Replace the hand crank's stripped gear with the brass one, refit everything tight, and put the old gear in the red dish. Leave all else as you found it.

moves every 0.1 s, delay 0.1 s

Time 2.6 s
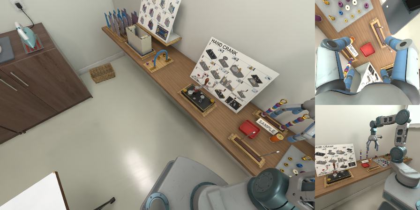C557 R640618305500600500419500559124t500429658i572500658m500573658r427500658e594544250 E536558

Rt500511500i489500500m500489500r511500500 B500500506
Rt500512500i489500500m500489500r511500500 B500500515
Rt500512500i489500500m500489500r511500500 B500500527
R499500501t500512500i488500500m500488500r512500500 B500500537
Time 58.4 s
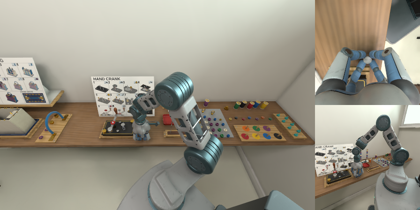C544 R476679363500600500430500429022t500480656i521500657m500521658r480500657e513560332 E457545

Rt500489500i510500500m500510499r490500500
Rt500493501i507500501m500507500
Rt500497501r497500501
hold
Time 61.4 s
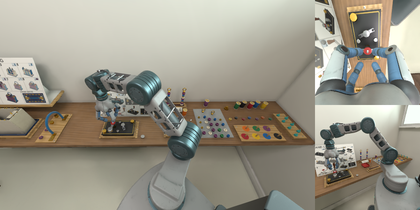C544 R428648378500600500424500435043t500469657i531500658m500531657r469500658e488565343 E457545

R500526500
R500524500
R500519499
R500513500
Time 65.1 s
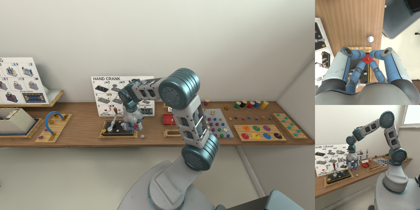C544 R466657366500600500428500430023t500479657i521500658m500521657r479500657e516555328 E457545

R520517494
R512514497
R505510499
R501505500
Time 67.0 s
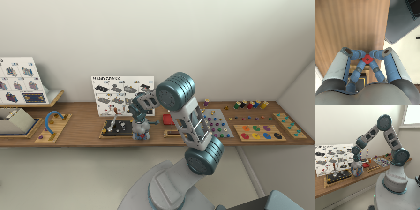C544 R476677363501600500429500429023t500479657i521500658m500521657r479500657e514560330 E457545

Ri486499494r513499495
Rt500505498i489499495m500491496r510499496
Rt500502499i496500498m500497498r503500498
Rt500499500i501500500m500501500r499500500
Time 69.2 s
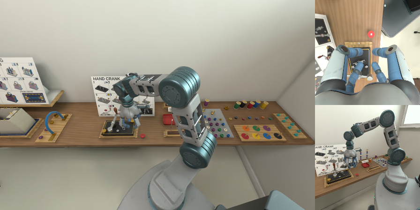C544 R461647368500600500428500431042t500469657i531500657m500530657r469500657e515554329 E457545

R451486515500503500500e463515520
R453490515500502500500
R457494513500502500500
R464497511500502500500
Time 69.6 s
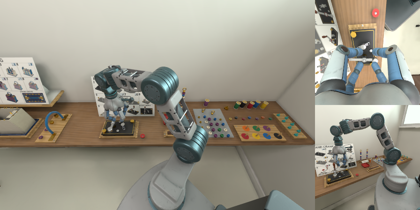C544 R441640374500600500425500434042t500469657i531500657m500530657r469500657e500559337 E457545

R474498508
R483499505
R492500502
R497500501
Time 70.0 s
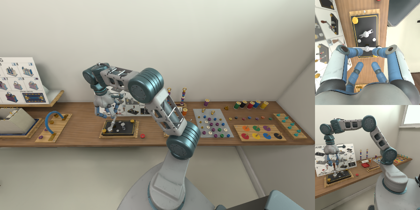C544 R429639378500600499424500435042t500469657i531500657m500530657r469500657e490563342 E457545

hold
hold
hold
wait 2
R500512500500501500500
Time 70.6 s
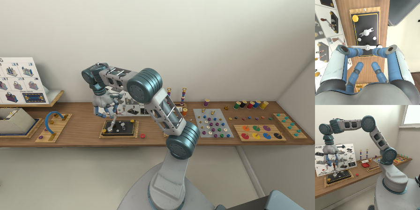C544 R428639378500600500424500435042t500469657i531500657m500530657r469500657e489563342 E457545

R500525500
R500535500
R500538500
R500536499e495512503
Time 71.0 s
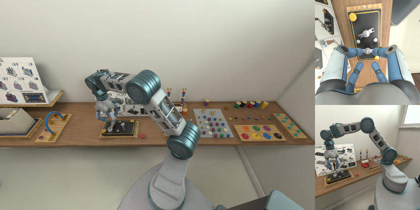C544 R428650378500600499424500436042t500469657i531500657m500530657r469500657e488565343 E457545

R500530499e497513502
R501521500
R500514500
R500507500
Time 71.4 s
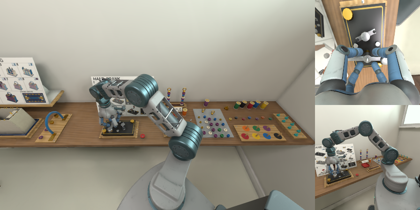C544 R428662378500600500424500436042t500469657i531500657m500530657r469500657e486570344 E457545

hold
hold
hold
Rt500505500i495500500m500496500r505500500
hold
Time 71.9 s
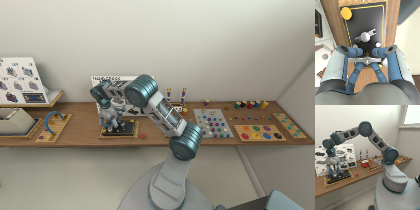C544 R428663378500600500424500436042t500469657i531500657m500530657r469500657e485570345 E457545

Rt500505500i495500500m500496500r505500500
Rt500505500i495500500m500496500r505500500
Rt500505500i495500500m500496500r505500500
Rt500505500i495500500m500496500r505500500
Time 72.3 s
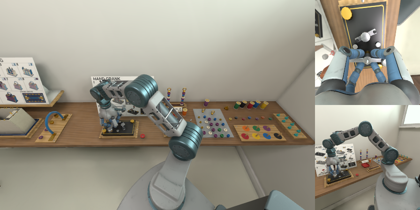C544 R428663378500600500424500436031t500476657i525500657m500526657r475500657e485570345 E457545

Rt500502500i495500500m500496500r505500500
Rt500499500i495500500m500496500r502500500
Rt500502499i499500499m500499500
Rt500513494i483500491m500485492r517500491
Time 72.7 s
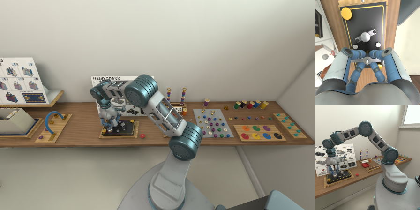C544 R428663378500600500424500436025t500478658i521500658m500522657r478500658e485570345 E457545

Rt500523488i468500480m500470482r532500480
Rt500528482i459500470m500461471r541500469
Rt500527483r540500471
Ri461500471m500462473
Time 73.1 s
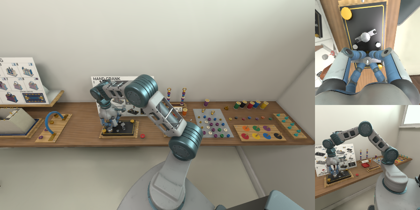C544 R428663378500600500424500436019t500481656i519500657m500520656r481500657e485570345 E457545

hold
hold
hold
R499499500
hold
R499498500
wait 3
R499488500
R499477500
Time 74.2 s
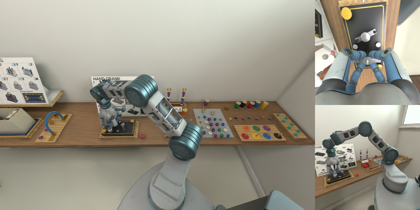C544 R428663378500600500424500436019t500482656i519500657m500520656r481500657e485570345 E457545

R500472500501501500500
R502475501500502500500
R512482503500506500500
R524490507500511500500
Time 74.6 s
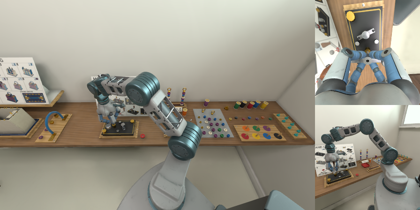C544 R428654378500600500423500437019t500482656i519500657m500520656r481500657e488567343 E457545

R537496510500517500500
R545500513500521500500
R551504514500523500500
R552507514500524500500
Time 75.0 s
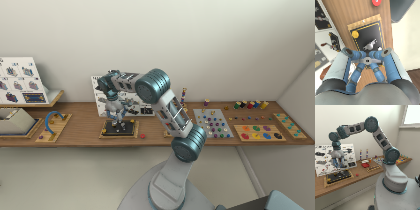C544 R440651382500600500412500452019t500482656i519500657m500520656r481500657e498563342 E457545

R551511514500524500500e530499498
R550514514500524500500
R550518514500523500500
R547522513500522500500
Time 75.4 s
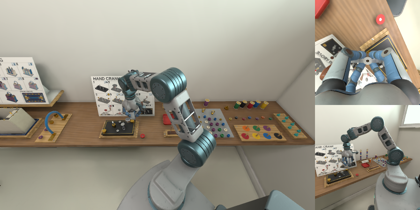C544 R464656388500600500400500491019t500482656i519500657m500520656r481500657e510561341 E457545

R542528512499520499500t500525484i461500470m500462472
R535532510500516499500
R523532506500511500500
R513528503500506500500e502512508
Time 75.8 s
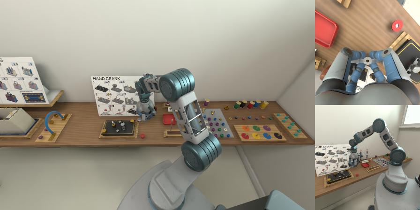C544 R483668393500600500402500520019t500482656i519500657m500520656r481500657e517563344 E457545

R505521501e499510505
R501514500e499507502
R500506500501500500500e499504501
hold
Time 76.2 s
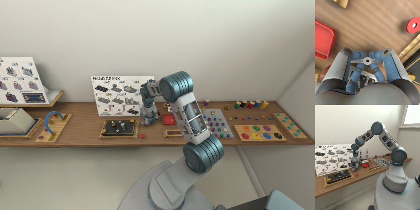C544 R486678394500600499403500525019t500482656i519500657m500520656r481500657e517568347 E457545

hold
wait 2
R500499500
hold
R500500500
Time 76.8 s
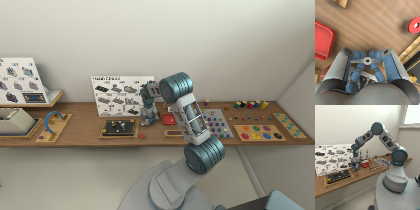C544 R486679394500600500403500525019t500482656i519500657m500520656r481500657e517569347 E457545

hold
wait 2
R500500500t500513493i478500487m500479488r522500488
Rt500501500i499500500m500501500r499500500
Rt500498500i502500500m500502500r498500500
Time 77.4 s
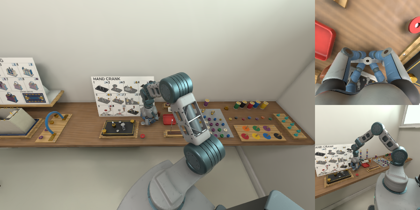C544 R486679394500600500403500525020t500481656i519500657m500520656r480500657e517569347 E457545

Rt500496500i504500500m500504500r496500500
Rt500491500i510500500m500509500r491500500
Rt500490500i511500500m500510500r490500500
Ri507500500m500506501r493500500
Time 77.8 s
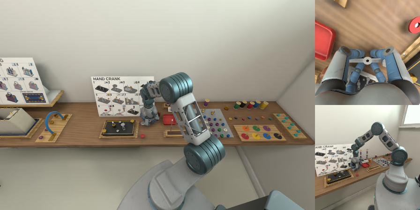C544 R486679394500600500403500525034t500474657i527500657m500527657r473500657e517569347 E457545

Rt500498501r498500500
Rt500500501
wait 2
R500489500t500503500i497500500m500497500r503500500
R499477500500501500500t500507498i491500497m500490497r509500497
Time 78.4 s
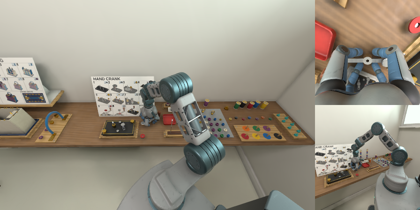C544 R486679394500600500403500525043t500469658i531500657m500531657r469500657e517569347 E457545

R496469499500507500500t500515494i479500491m500478491r521500491
R492467497500516500500t500500501i501500500m500500501r499500500
R485470495500531500500t500495502i506500503m500507503r493500503
R478474492499544500500
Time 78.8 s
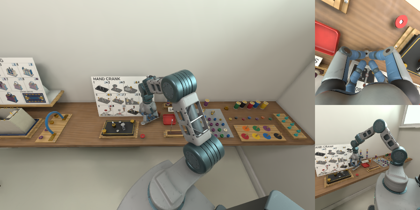C544 R485667394500600501407500536019t500480655i518500653m500517653r482500653e518563343 E457545

R475480491499550500500
R474485491500552500500e491498496
R475489490500553500500e490501496
R475491490500553500500e489501498
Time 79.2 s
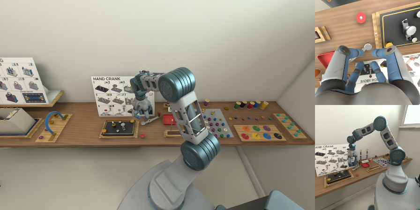C544 R476659391500600500444500583035t500473657i527500657m500527657r472500657e515560340 E457545

R474493491500552501500e489500499
R474494491500553501500e489502499
R475494490499553501500e489501501
R475495490500553500500e486500501
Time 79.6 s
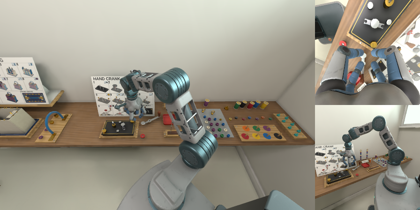C544 R464655386500600500528500596036t500473657i527500657m500528657r472500657e511561339 E457545

R474497491500552500500e486502500
R474497491500552500500
R475497490500553501500
R475498491500552501500
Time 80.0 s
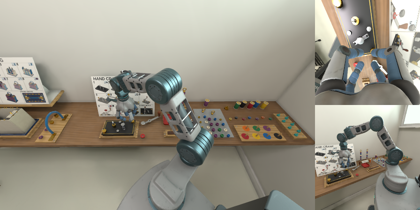C544 R453653382501600500588500548036t500473657i527500657m500528657r472500657e504561340 E457545

R479499492500544500500
R484499495500533500500
R491500497500519500500
hold
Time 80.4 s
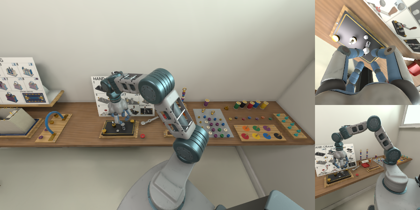C544 R444652379500600500600500491036t500473657i527500657m500528657r472500657e499562340 E457545

hold
hold
hold
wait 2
R501511500500507500500
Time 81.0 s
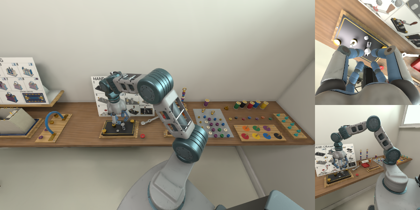C544 R443652378500600500598500480036t500473657i527500657m500528657r472500657e498562340 E457545

R501523500500512500500e496509502
R501528500500510500500e497512502
R501526500500505500500
R500521499500502500500
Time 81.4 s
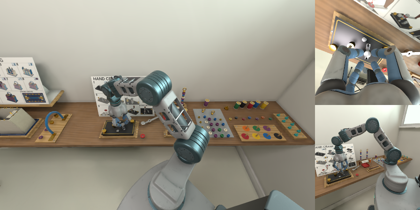C544 R443660378500600500595500468036t500473657i527500657m500528657r472500657e497565341 E457545

R500514500
R500507500
hold
hold
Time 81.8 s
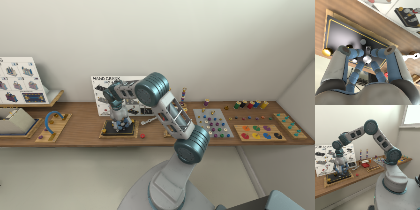C544 R443666378500600500594499467036t500473657i527500657m500528657r472500657e495567342 E457545

hold
Rt500504500i496500500m500495500r504500500
hold
Rt500504500i496500500m500495500r504500500
Rt500504500i496500500m500495500r504500500
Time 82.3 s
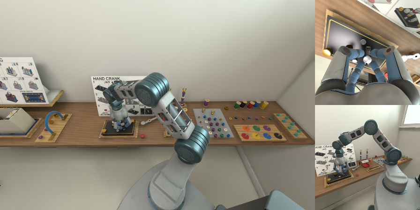C544 R443666378500600500594500467030t500475657i525500657m500524657r475500657e495567342 E457545

Rt500504500i496500500m500495500r504500500
Rt500504500i496500500m500495500r504500500
Rt500499500i496500500m500499500r504500500
Rt500501500i499500500m500498499r501500500
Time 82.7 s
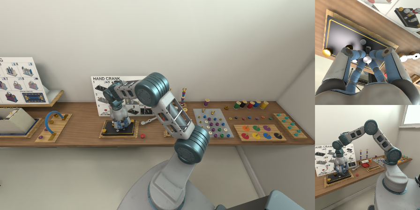C544 R443666378500600500594500467022t500479658i521500657m500520658r479500657e495567342 E457545

Rt500513494i483500491m500480490r518500491
Rt500524486i467500477m500465476r534500477
Rt500530480i458500466m500456465r542500466
Ri459500468
R500498500500488501500t500528481m500458466r540500468
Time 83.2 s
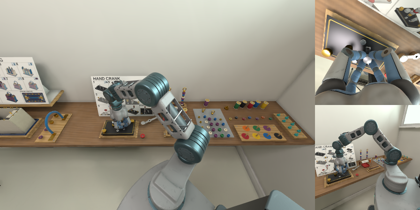C544 R443667378500600500594499467017t500482656i518500656m500518657r482500656e495567342 E457545

R500498500500467501500
R500498500500451500500
R500498500501446500500
R500499499501444499500e499500498
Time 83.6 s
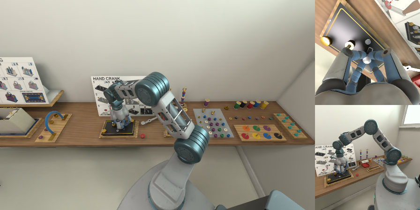C544 R443666378499600499600501507017t500481656i517500656m500517657r481500656e496567343 E457545

R500498499501444499500
R500498499500445500500
R500498500500445500500
R501498500500445500500e501501499
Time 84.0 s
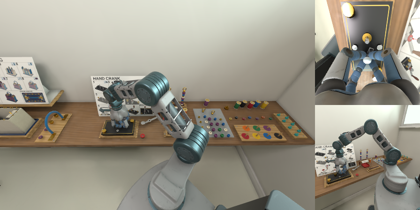C544 R443666378500600500563500578016t500482656i517500656m500518657r481500656e495566342 E457545

R501498500500445500500
R501498500500446500500
R501498499500445500500
R500498499501445498500
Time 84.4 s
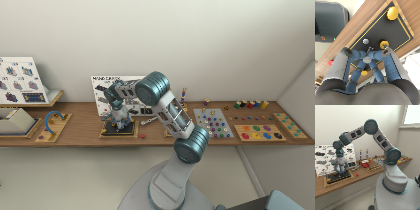C544 R443666379499600500497500600017t500481656i518500657m500517657r482500656e496566343 E457545

R500498500500445498500
R501498500500445499500
R501498500500445500500
R501498500500446500500
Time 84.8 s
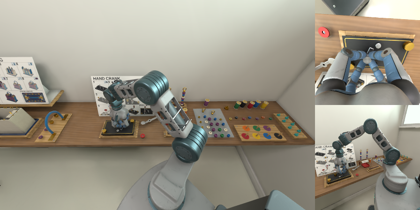C544 R443666378500600500419500559017t500482656i518500656m500517657r482500656e495565343 E457545

R501498500501446499500
R501498500501446499500
R500498500500445499500
R500498500501445499500
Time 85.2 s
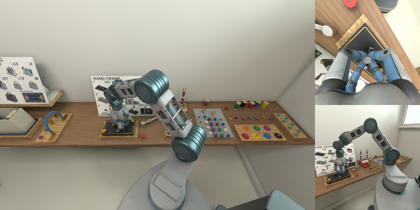C544 R443666378499600500402499482017t500482656i518500656m500518657r482500656e495564343 E457545

R500498500501445499500
R500498500501445499500
R500498500501445500500
R500498500501446500500
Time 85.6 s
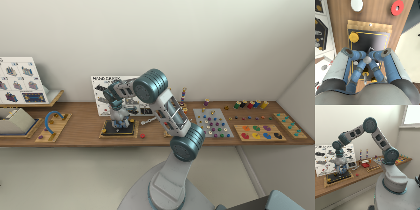C544 R443666378500600499445500416017t500482656i518500656m500517657r482500656e494564343 E457545

R500498501501446500500
R500498501500445500500
R500499500501444499500
R500498500501457499500
